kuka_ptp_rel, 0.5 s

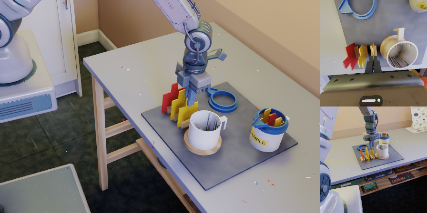R joints 25 43 -5 96 6 41 -41, 538 -261 926, 0 0 -100, 13 -99 0, 2. Torso joints 590. Base. Camera 50 -1026 1687, 34 67 -66, 91 -41 6

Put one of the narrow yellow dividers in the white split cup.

PTP_REL {A1 0.43, A2 -4.92, A3 -0.45, A4 -2.06, A5 -0.74, A6 6.96, A7 -0.12}
GRIP(0.2)
